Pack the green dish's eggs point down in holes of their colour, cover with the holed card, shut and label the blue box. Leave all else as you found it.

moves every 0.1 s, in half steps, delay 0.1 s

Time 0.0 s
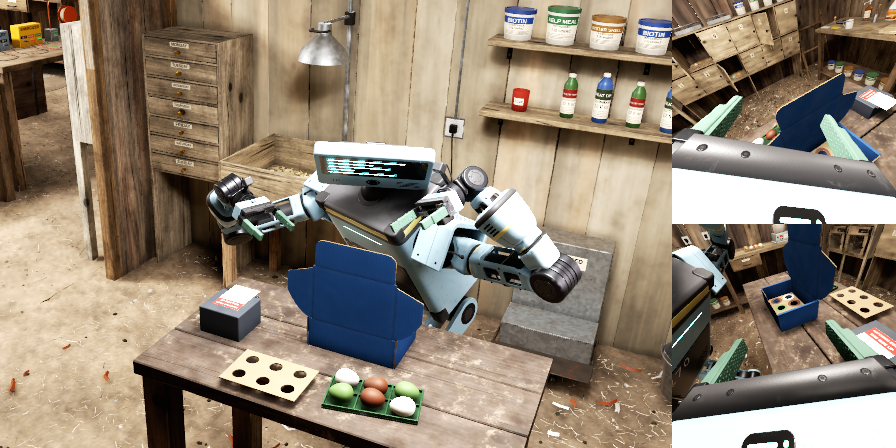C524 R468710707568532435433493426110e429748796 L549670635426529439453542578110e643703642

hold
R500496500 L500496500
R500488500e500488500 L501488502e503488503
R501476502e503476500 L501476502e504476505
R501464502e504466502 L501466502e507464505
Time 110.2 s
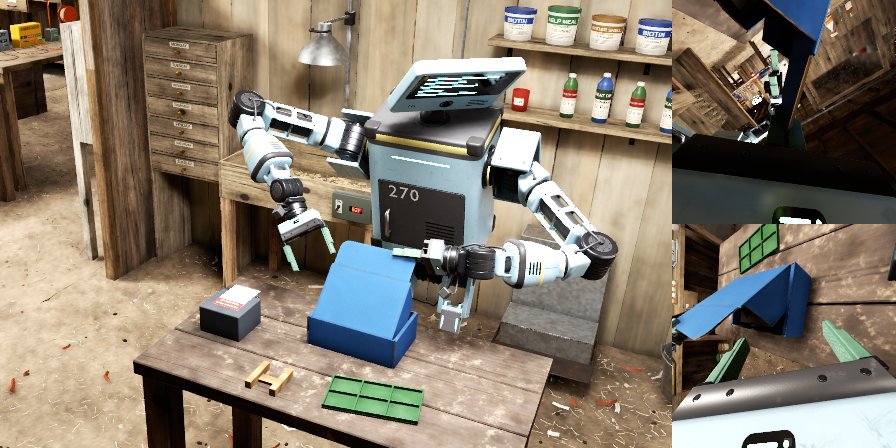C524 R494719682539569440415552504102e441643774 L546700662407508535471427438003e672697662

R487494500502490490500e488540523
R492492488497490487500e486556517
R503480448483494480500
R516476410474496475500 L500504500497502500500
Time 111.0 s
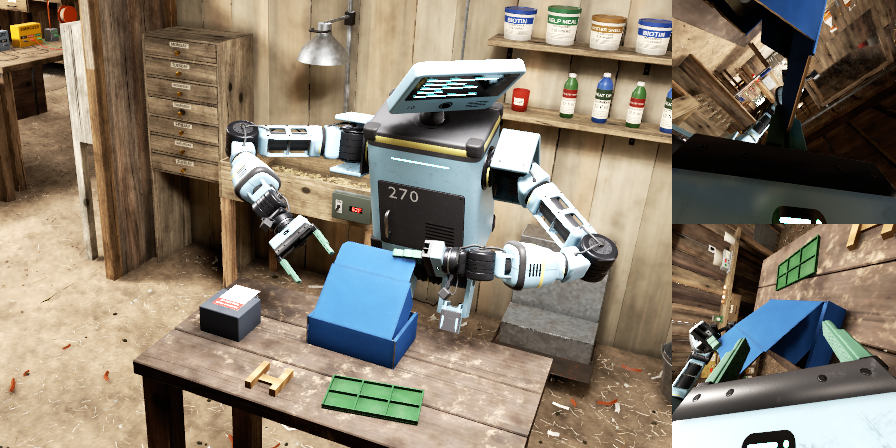C524 R496713659559547435429569485102e438665764 L546701663406507534474421445003e672700663

R577540408521486516500 L506536510437500530500
R578546410527484519500 L504538507435500532500
R574546411527484519500 L501538502439500531500
R569546418526484518500 L499536498439500531500
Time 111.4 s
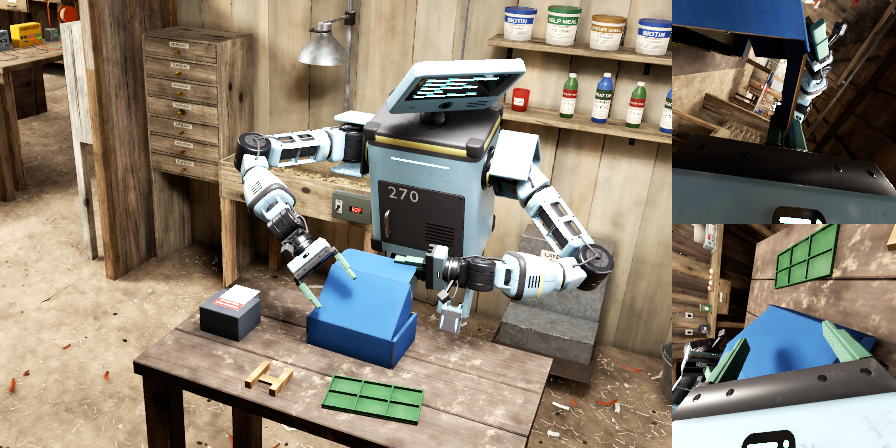C524 R511720639562560449425565486102e451664736 L547708665405502533492402483003e673710670

R562540440521488516500 L498536494439500531500
R552532466516490513500 L495536491437500530500
R533522493 L491534487437498530500
R518514511503500503500 L490532485439498531500
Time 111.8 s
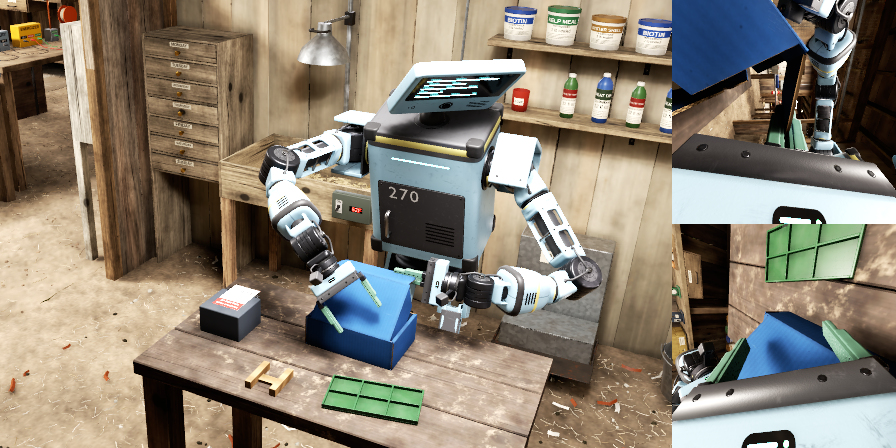C524 R525729626559573466420559488102e471666715 L547716664406496534513405527003e669722677

R505504512 L491524487451498523500
R500500506500500500500 L494514490466500516500
L496508495482500510500
R500502500 L499502498493500504500
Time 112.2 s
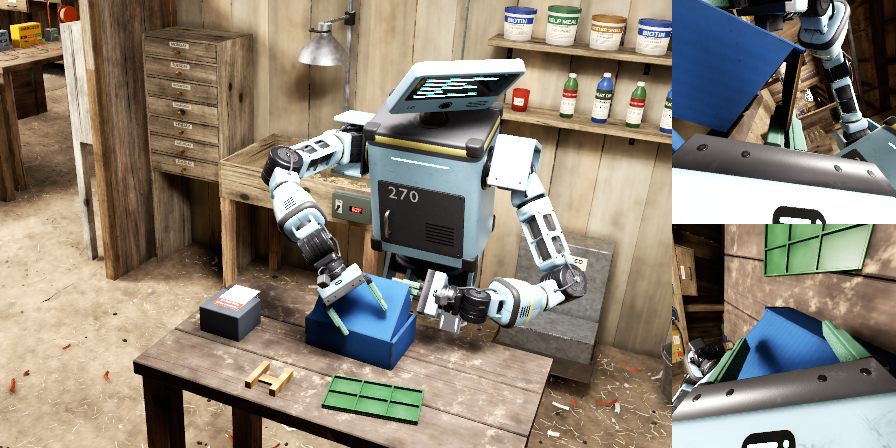C524 R527730628558574467419558488102e471665715 L546722662407492535528423558003e663730682

hold
hold
R500502500502500499500
R498506501
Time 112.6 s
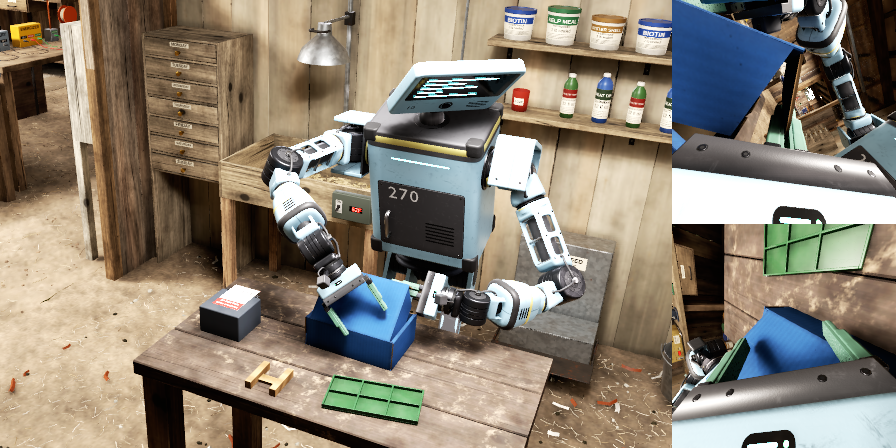C524 R527730628558574467419558488102e471666715 L545722661407492535529425560003e663730682

R498510501504502499500
R498510501504502499500 L498500501498500501520
R498508501 L498500501502500499500
R498504501502500499500 L497502500507500496500
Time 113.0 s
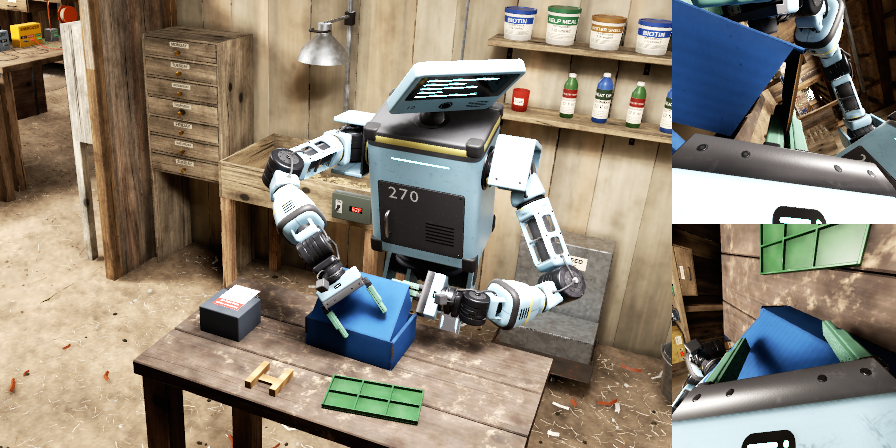C524 R527732628559574468420559491102e472667714 L545722661407492535529425560012e663730682

L495506497522500489500
L493508495537502482500
R500502500 L493506495546502477500
L496506498552500474503
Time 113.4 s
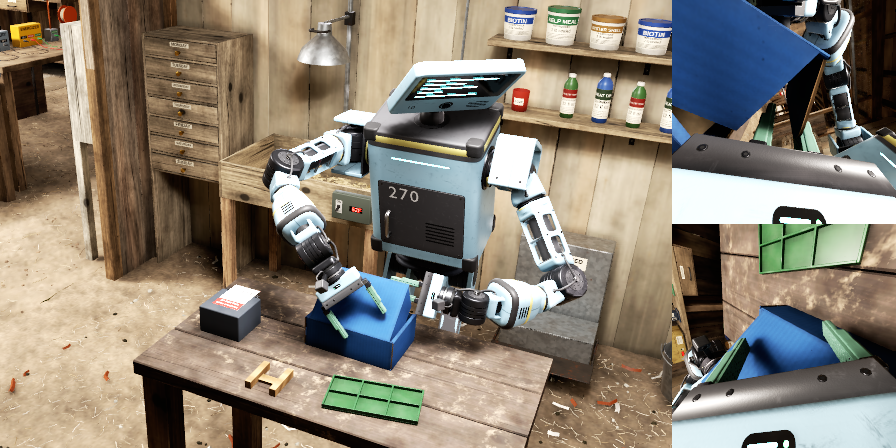C524 R527733628559574469420560491102e472668714 L545723661406494535522413544024e663728680

R500502500498500501500 L500506500555500472500
L501508502555500472500
L500508500555500472500
R500500500497502500500 L500510500556498470500
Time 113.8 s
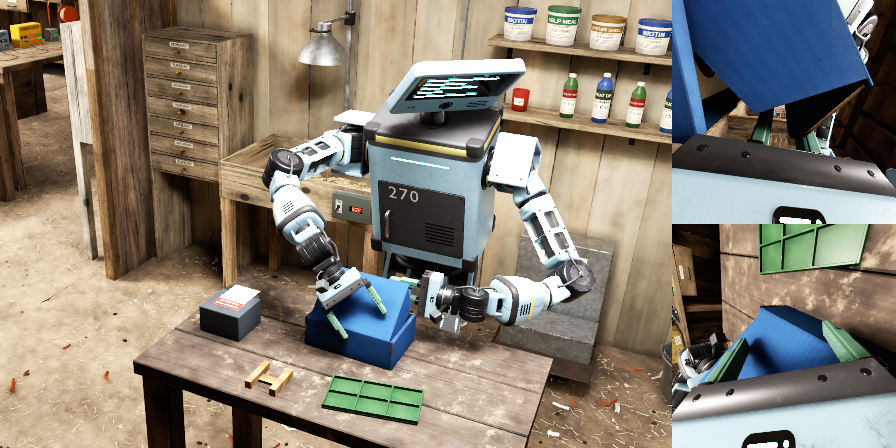C524 R527733628559574468420559490102e472667715 L544724662406499534503400505028e666723676

L502512499555498472503
R500500503497500503500 L500512497552500472500
R500500503495500504500e498486501 L499514496552500472500
R501500502491500505500e495484504 L498516494551498470500
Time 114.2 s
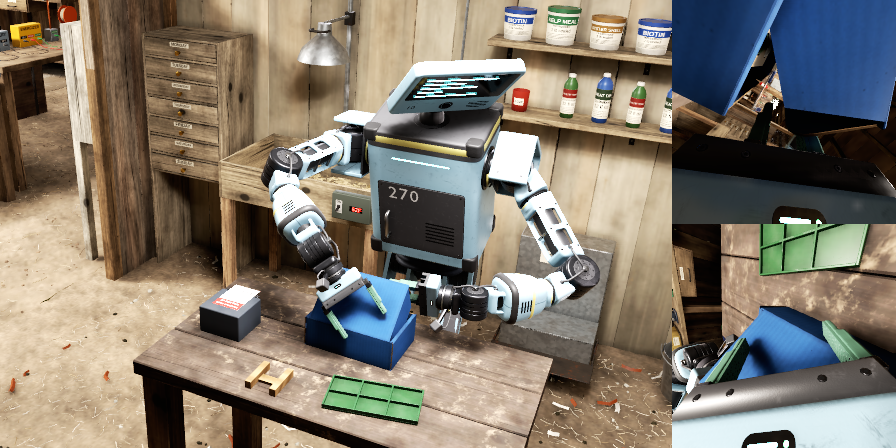C524 R527733628558574466419558489103e471667715 L544725662406504535483407467031e667718672

R501502502484500509500 L498520494544498468500
R501506504476500512500 L499524493534498466500
R502508506469500516500 L502526496518498472500
R504510507463500518500 L504526502505498478500
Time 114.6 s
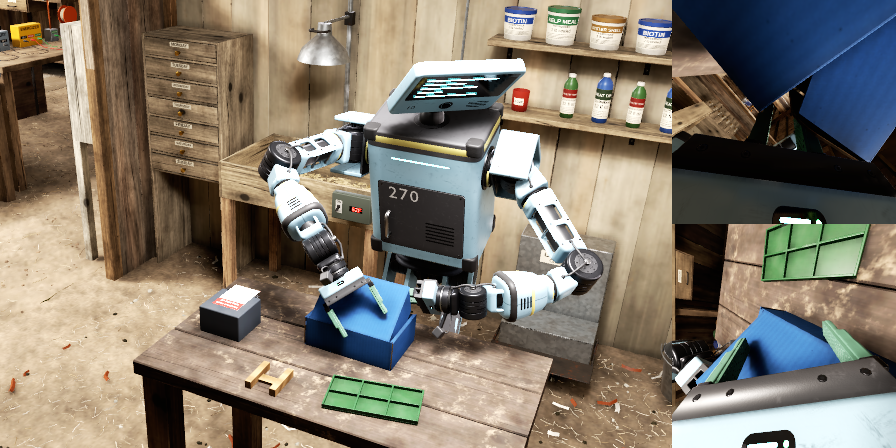C524 R527733628552572455415550482102e469663716 L544730661408515536465427442030e667712667

R505512509470498517500 L502518506498498486500
R503512510482496513500 L501508504496498493500
L501504502497500497500
R501514507500498506500
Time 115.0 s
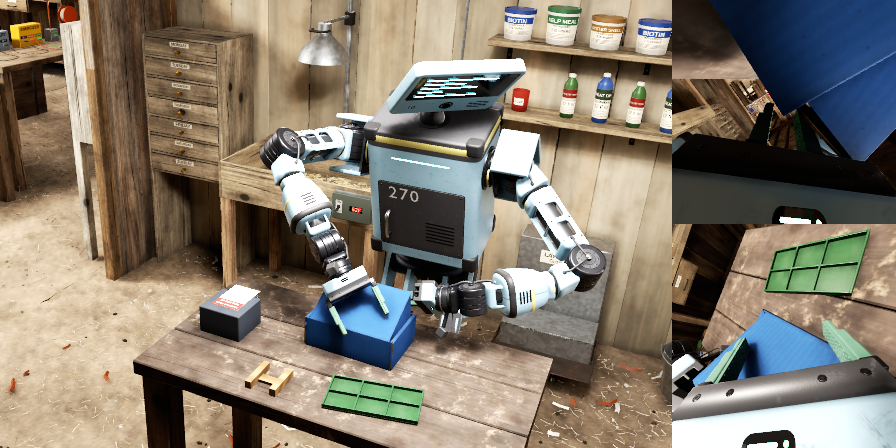C524 R528733629546566441411538474102e471653717 L545734663410524536459430441030e668707665

R501512504
hold
hold
hold
R501514504500496506500
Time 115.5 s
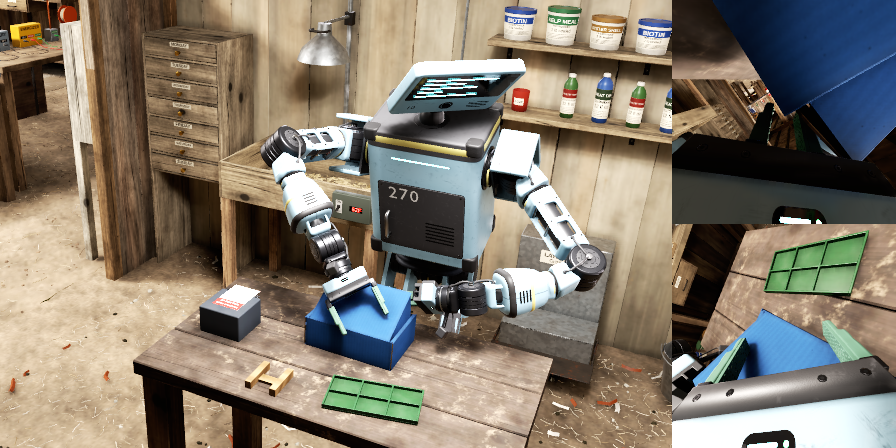C524 R528733629546566440411538474102e472652716 L545734663410524536458430442030e668707664

R501516504498492510500
R505518503493484516500 L499496498
R510518499485472529500 L504492507
R512518495479462537500 L507484515497500500471
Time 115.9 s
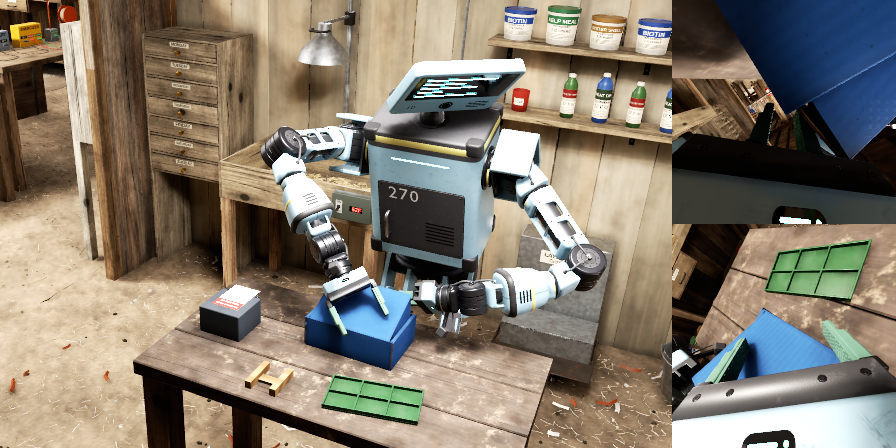C524 R528733629546565440411531466102e472652716 L545734663410524536458430441030e668707664

R512514492476462536500 L511476519490504503500
R508512491479468531500 L510472515478512505500
R506510495486478520500 L504464499458522512500
R502508496493488511500 L500458482441530517500
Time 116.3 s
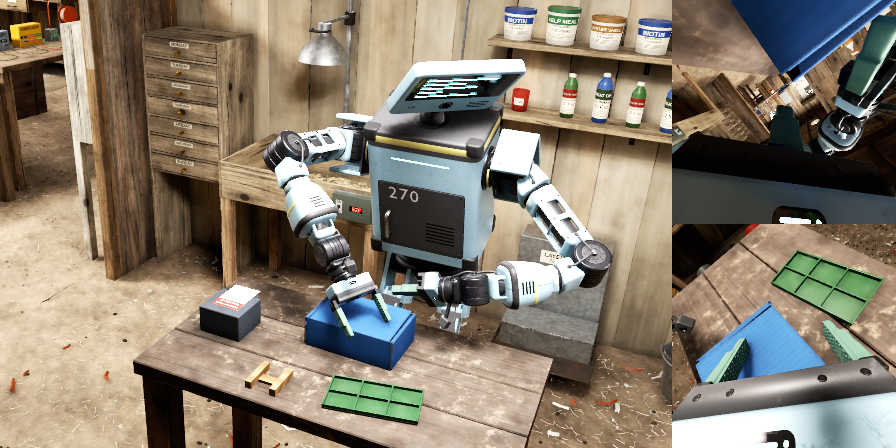C524 R530735627545567441418504442102e474654714 L547728666411526538458423453000e671704664

R496492493 L497458471433534520500e479478478
R492470494500500503460 L494456468430534520500
R485452510498504494460 L494456468430534520500
R474446538494508484460 L494458465430534520500
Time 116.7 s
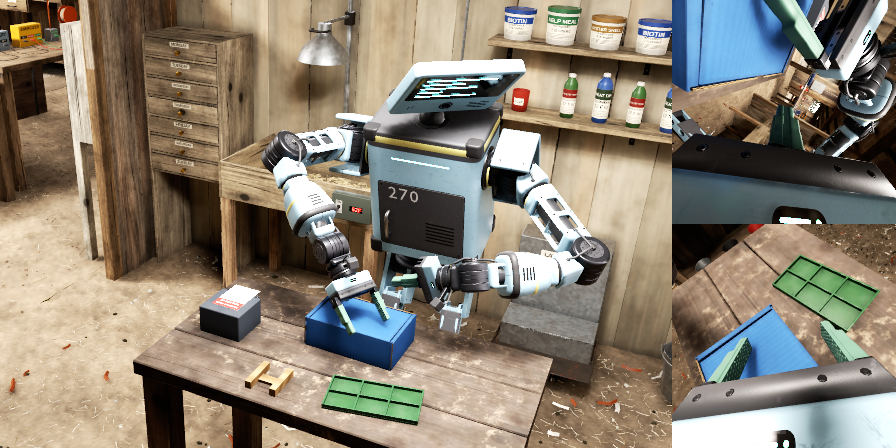C524 R530732627545566441420501440090e473655715 L547719660417534544465407507000e667700660

R462458572492514472460 L494468465432534519500
R454464597492518462462e440452572 L495476460429534518500
R453470608493520458500e409500596 L495492451427534520500
R451472610492522460500e390544620 L496508443427534520500
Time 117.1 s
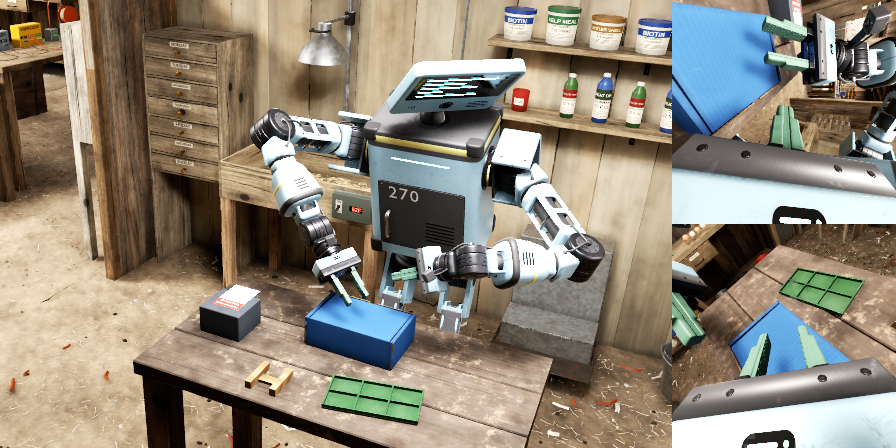C524 R521723643551552432416516449033e464643726 L546712652423546543486421560000e661696656

R449470609492522460500e394566640 L495518439427536520500
R445470608491520458500e408578657 L498518436426536521500
R437482596492520457500e429590663 L498518439429536521500
R426500579496520459500e455598657 L498518442433532517500
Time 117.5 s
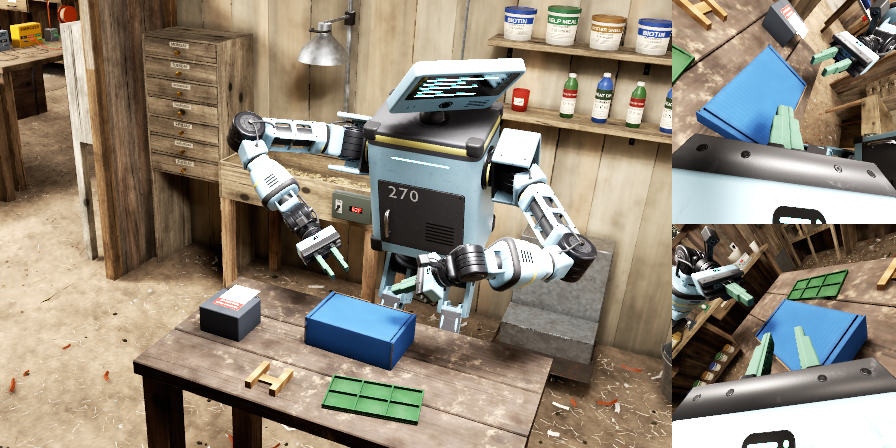C524 R510717666552532421417539461030e443654755 L545715639425556535516464592000e655695654

R415516554499520464500e479578626 L496512456449524514500
R411528534502518469500 L498506470464516510500
R407538527504518468500e501534562 L501508483480510504500
R396542529504520462500e503534563 L501502492491504502500
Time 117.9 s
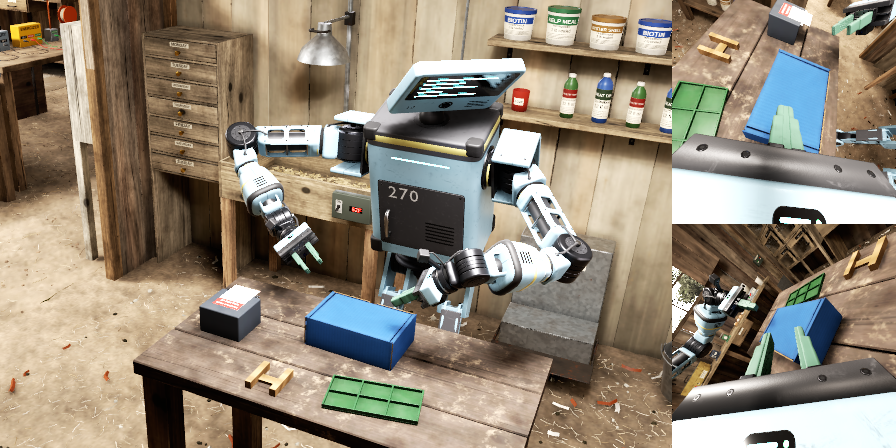C524 R491721677546519413425560473030e436669782 L545718631425560527533498594000e652696654

R388546532506520461500e506530553 L499500498
R381548533506522461500e505522540
R383544532504522462500e505518527
R385546532504522462500
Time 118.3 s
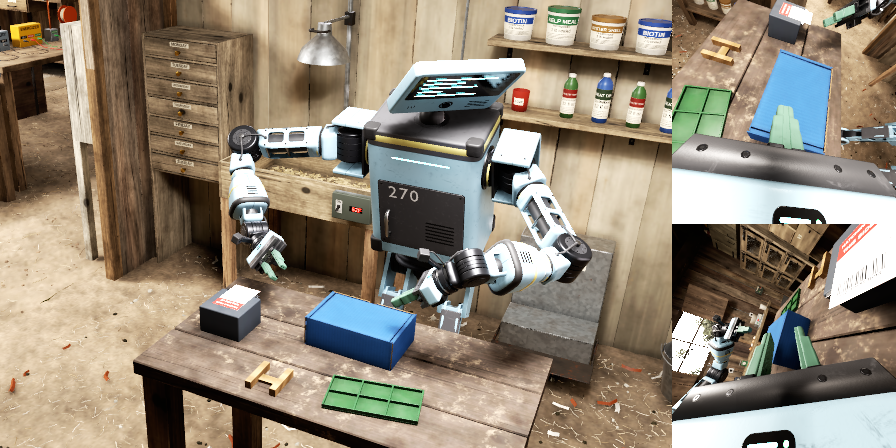C524 R467730685536510407441580486030e437675793 L545718630425560527534500594000e652696654

R403538528504520465500
R427530520504514473500
R457518511503508485500
R480508504
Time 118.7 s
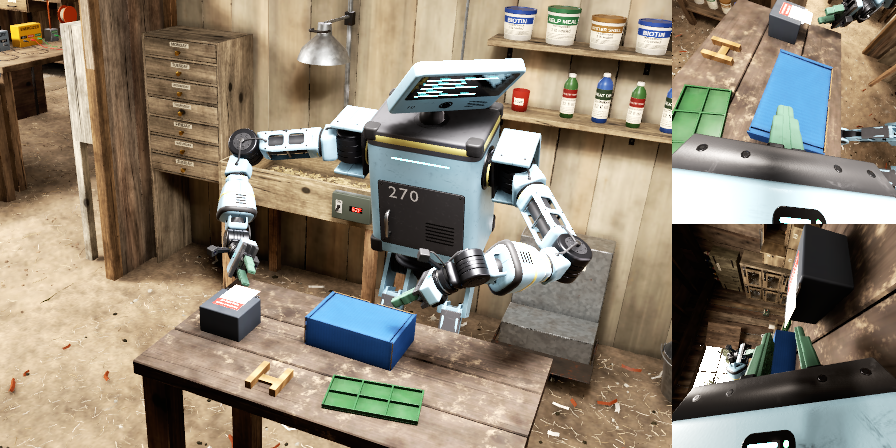C524 R448738690526505404459591494030e438678795 L545718630425560527534500594000e652696654

R496502501
hold
R500500500500502500500
hold
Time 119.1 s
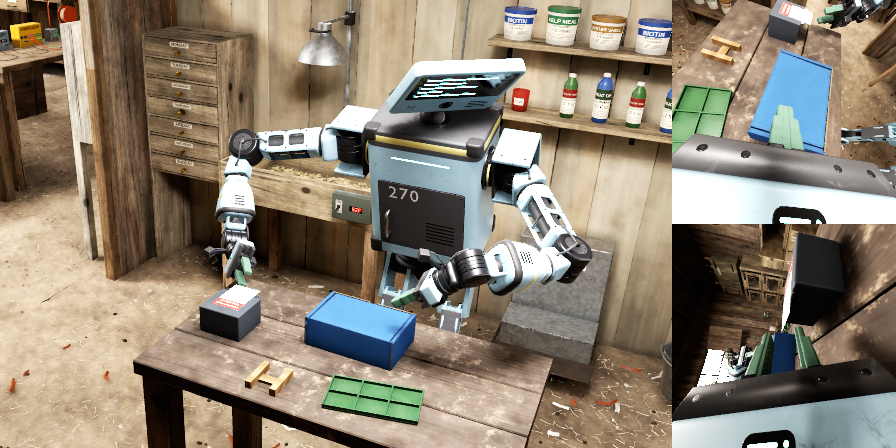C524 R447738691525505403460592495030e438678795 L545718630425560527534500594000e652696654

hold
R500502494502500490500
R501502489506500476500
R502504480512500458500
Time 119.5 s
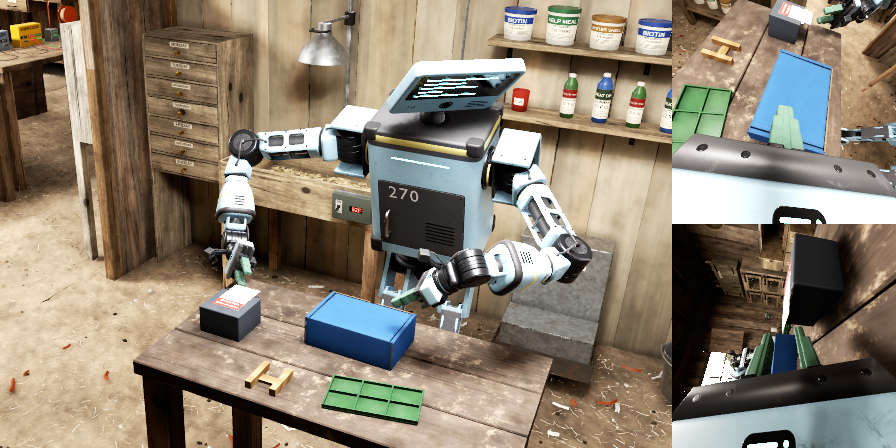C524 R447738690525505403465594496030e438678795 L545718630425560527534500594000e652696654

R502502472516502447500
R506502466512502453500
R506504464510502465500
R509504464506500482500
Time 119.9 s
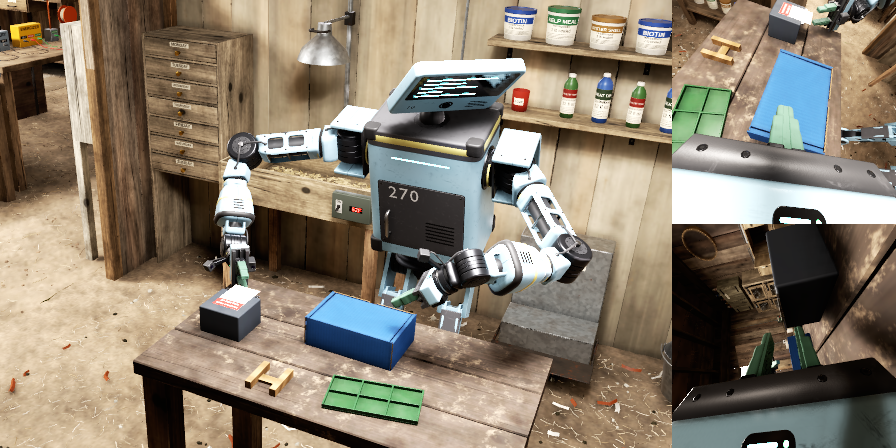C524 R448739684526505403498600504030e438679789 L545718630425560527534500594000e652696654

R510502465
R508502475
R504502483500500500478
hold
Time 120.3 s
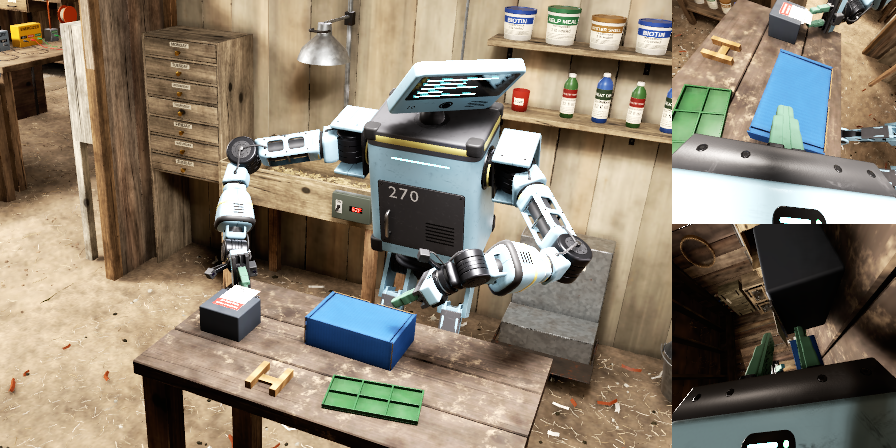C524 R449739677526505404503600506029e437681783 L545718630425560527534500594000e652696654

R500500497
hold
hold
R502500499500500500497
hold
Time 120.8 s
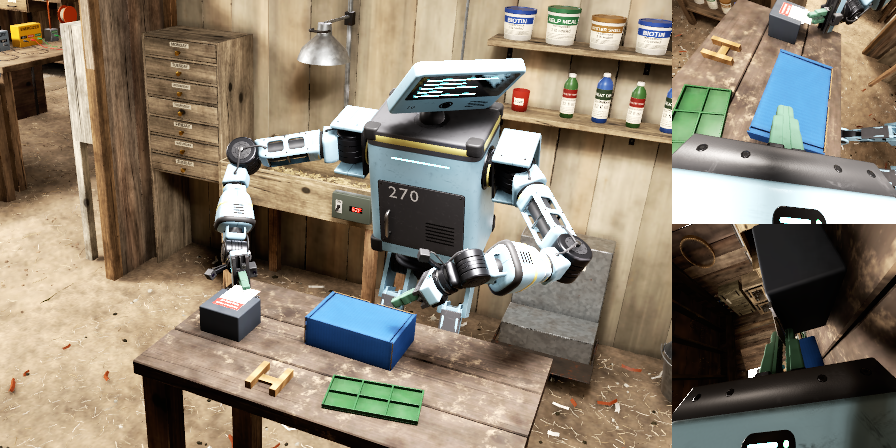C524 R449739677526505404503600506007e438681783 L545718630425560527534500594000e652696654

R502506499
hold
hold
R502506499503500500500
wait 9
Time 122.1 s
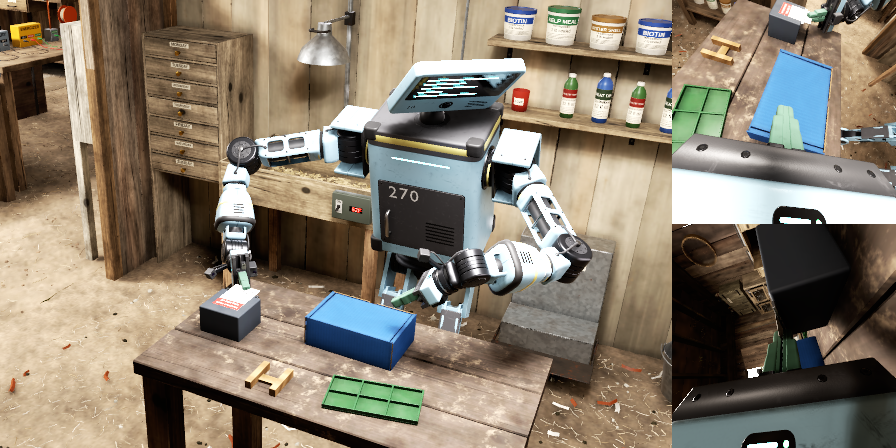C524 R449739677525504403503600505001e438681783 L545718630425560527534500594000e652696654

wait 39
R502500499
R502492499
R503472500
R507446499500500500500
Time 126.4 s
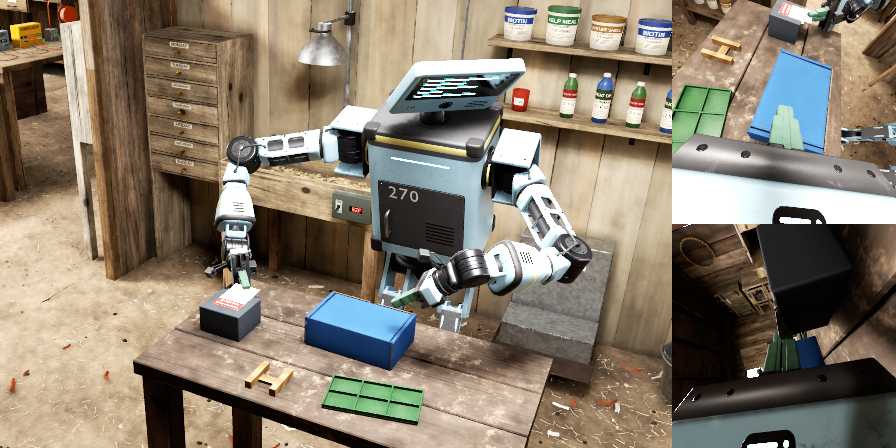C524 R449738677525506403503600506000e437680783 L545718630425560527534500594000e652696654

R527438498500500506500
R557444493499500511500
R585456488497498515500
R601466483497498518500
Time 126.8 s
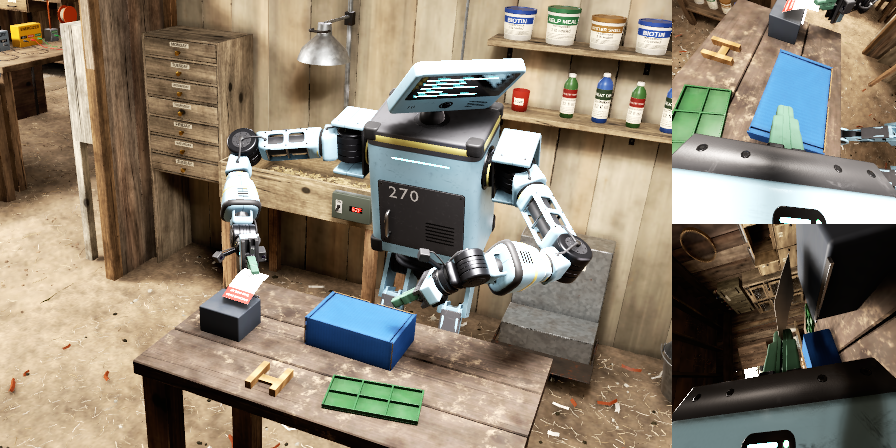C524 R458725675525506403497600506000e437676789 L545718630425560527534500594000e652696654

R606472483497498521500e499506480
R609474483497498521500e499502462
R606476483496498520500e498498449
R611482479497500515500e502500428
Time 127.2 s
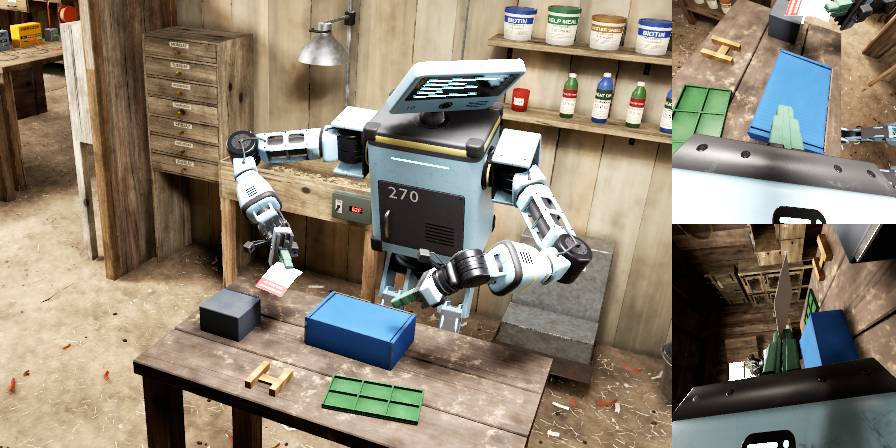C524 R481719671526508404483598504000e437677786 L545718630425560527534500594000e652696653

R615492475498500510500e509510406
R615508468499502496500e519524389
R609526465501504483500e532544383
R611534461501506476500e546560385
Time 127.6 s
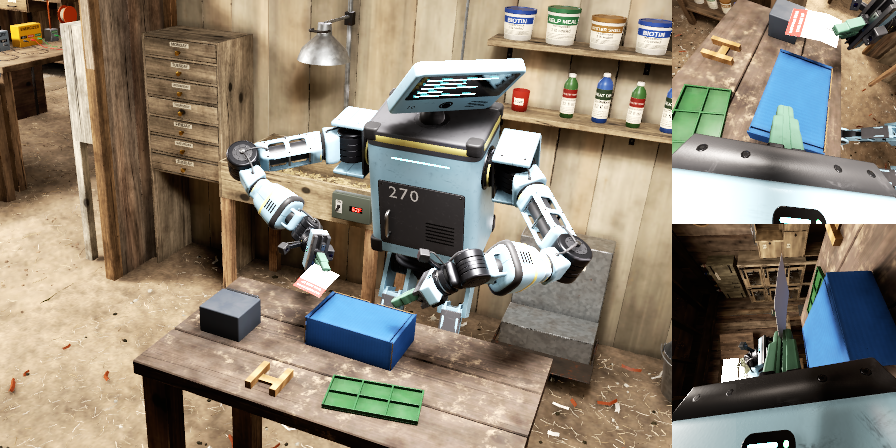C524 R505719665525507403481598502000e439679767 L545718630425560527534500594000e652696654

R608536460501506473500e558568393
R594532465501504476500e559562415
R573538475503502482500e552554440
R540534485505502488500
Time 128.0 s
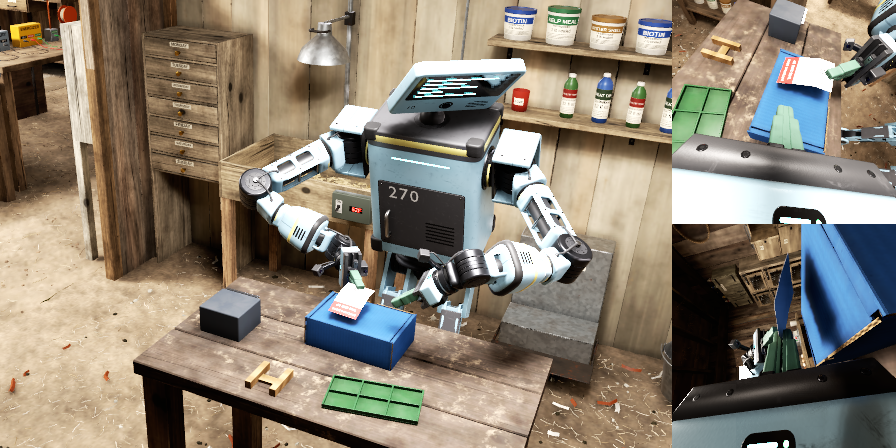C524 R527726657523503403499600503000e450693744 L545718630425560527534500594000e652696653

R515536495506502492500
R502528499505500496500
R500518500
R500508500503500500500
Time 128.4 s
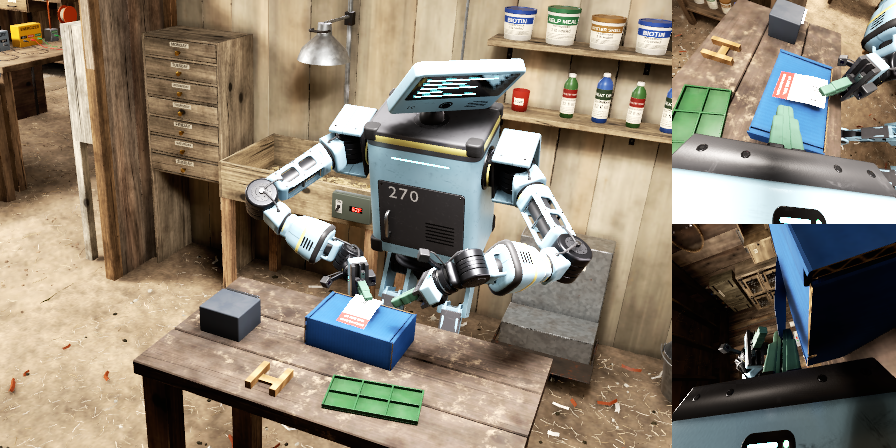C524 R530733656522506403504600507000e455699741 L545718630425560527534500594000e652696653

hold
hold
hold
L498502501
L485506505
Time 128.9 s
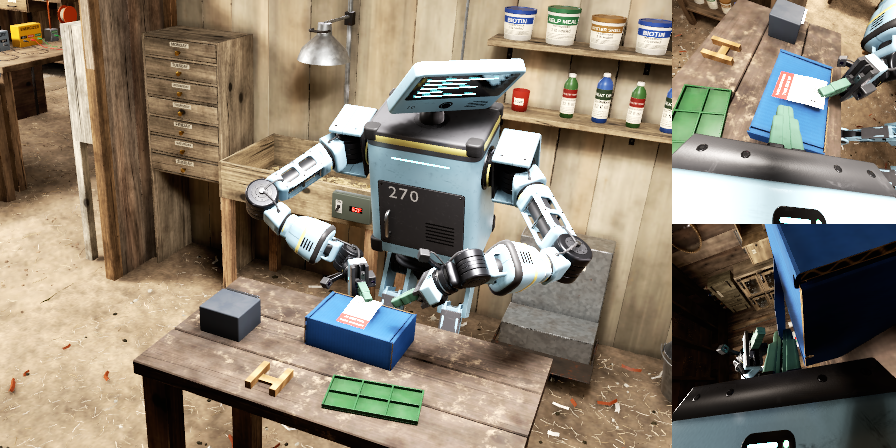C524 R530734656522507403504600508000e455699741 L545718630425560527534500594000e652696654

L469512510
L445522518
L424530525
L412536530
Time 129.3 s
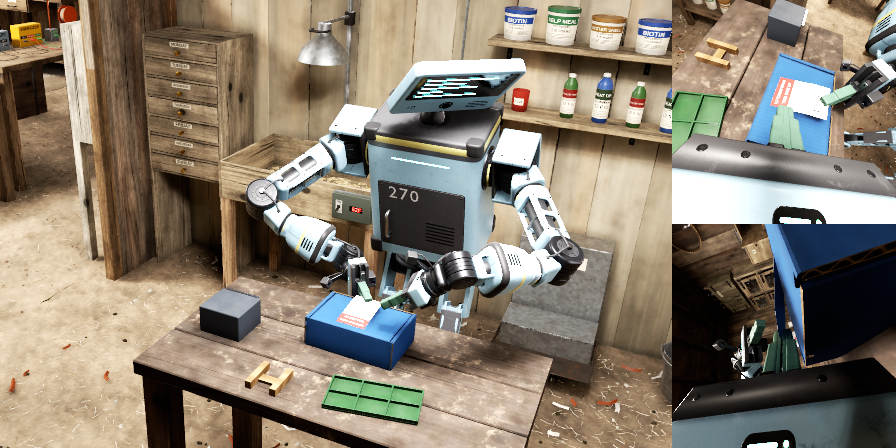C524 R530734656522507403504600508000e455699741 L536722633425560527534500594000e647697653

L412536530
L431536524
L456534516
L480526507
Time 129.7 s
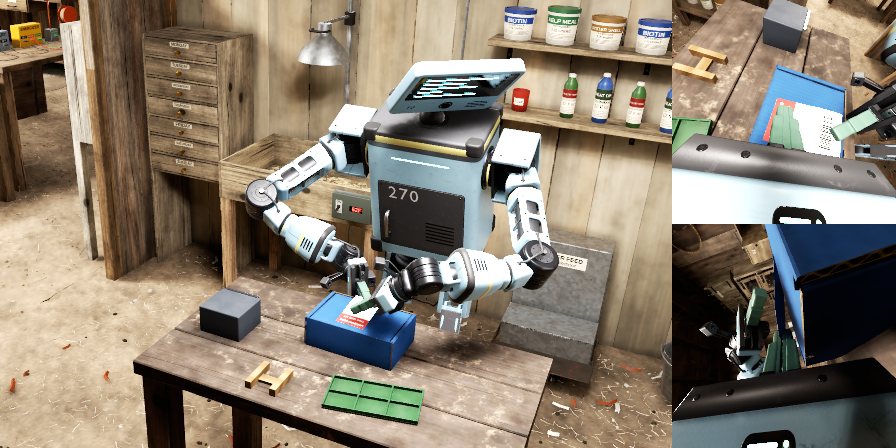C524 R530734656522507403504600508000e455699741 L520729638425561527534500594000e633701654

L494518502
L502512499
L500510500
L500506500
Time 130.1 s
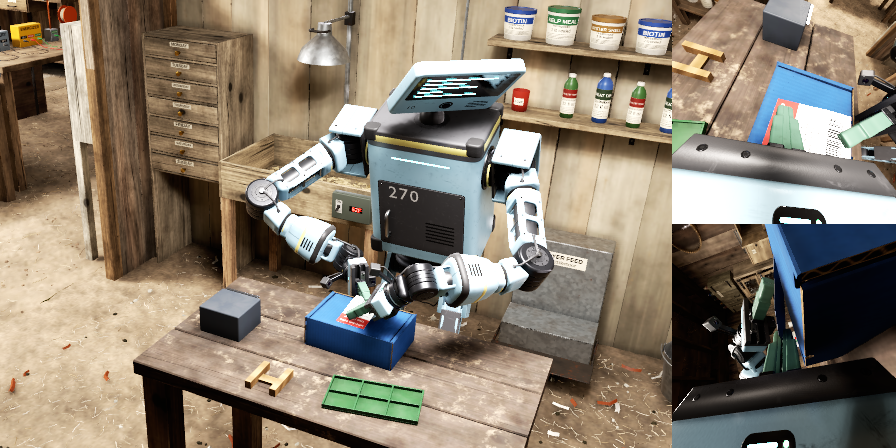C524 R530734656522507403504600508000e455699741 L518733639425560527534500594000e630703655

L500506500
L500506500
L500508500
L500508500
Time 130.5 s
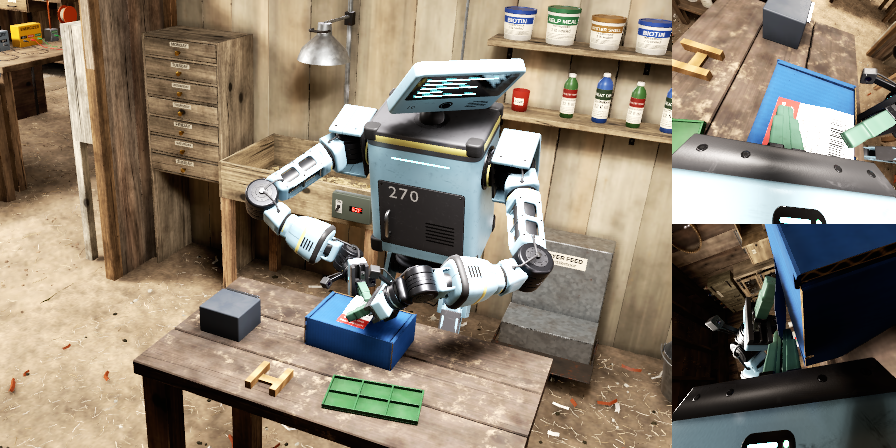C524 R530734656522507403504600508000e455699741 L518734639425560527534500594000e630704655

L500506500
L500506500
hold
hold
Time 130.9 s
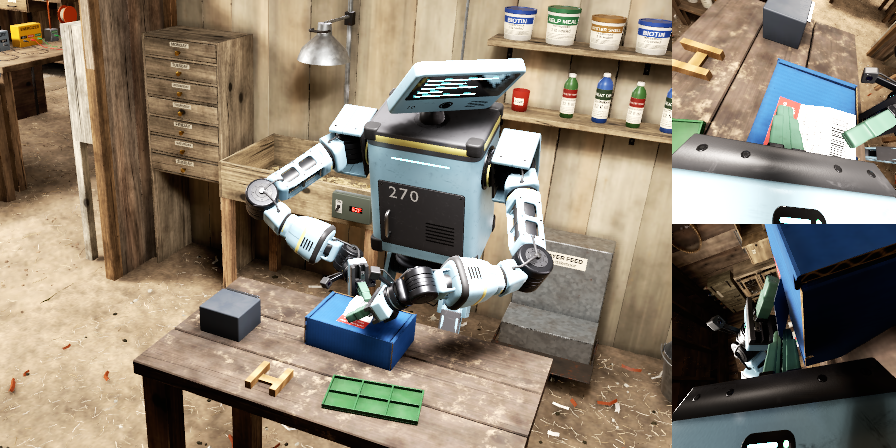C524 R530734656522507403504600508000e455699741 L518735639425560527534500594000e630704655

R500496500500500500513 L501506502
R501494502 L501508502
R502494506
R505496512
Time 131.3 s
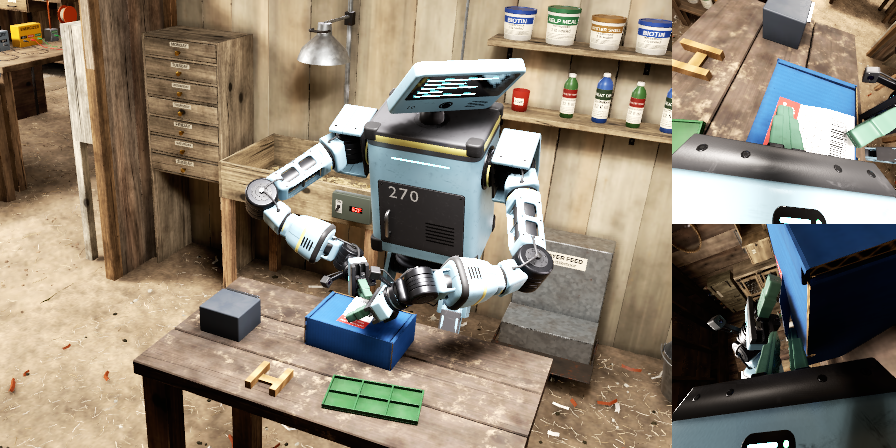C524 R530733656522507403504600508014e455699741 L518735639425560527534500594000e630704655

R508496528
R512498545e495506512
R513500555e495510515
R514504556497500500500e497516518
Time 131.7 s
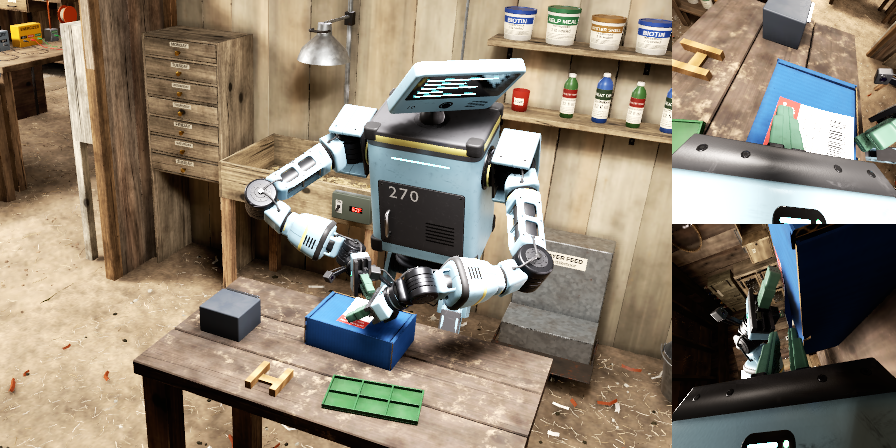C524 R533732664522507403504600508014e454700742 L518735639424560527534500594000e630704655

R510516539491500502500
R501526517488500505500
R496524495490500506500
R491516484493500504500
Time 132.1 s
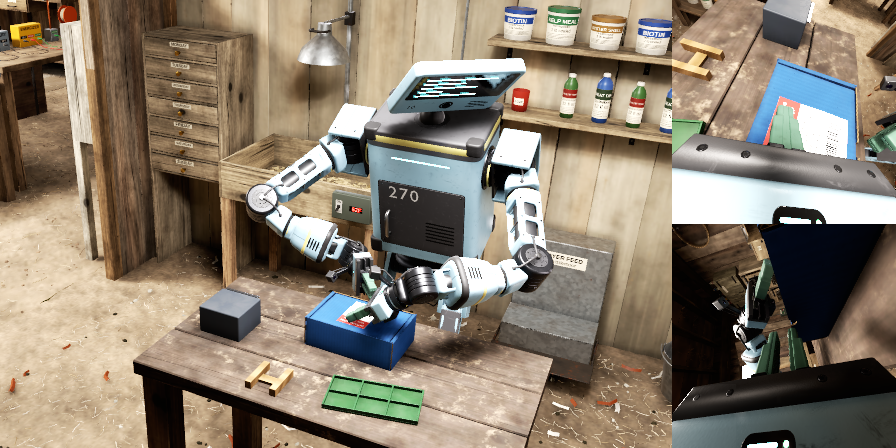C524 R534736671522502402501600502014e455704746 L518735639424560527534500594000e630704655

R492508481
R493502485
R495500491
R497500497
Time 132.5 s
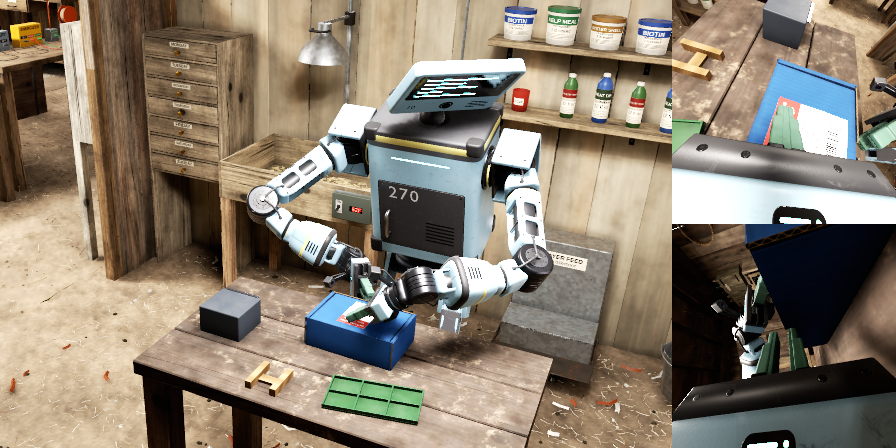C524 R532738667522500402500600500014e455705745 L518735639424560527534500594000e630704655

hold
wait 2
L504510505
L508510512
L513510521
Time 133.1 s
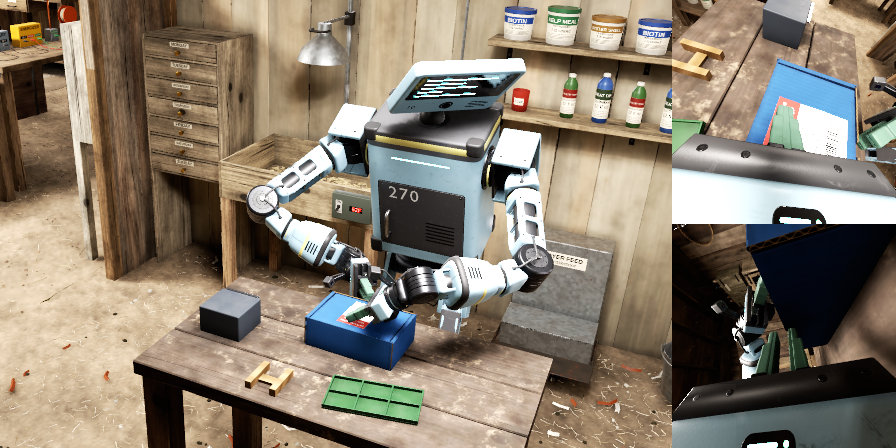C524 R532738667522500402500600500014e455705746 L518735639424560527534500594000e630704655

L516510528
L517510533
L517508533
L516508531
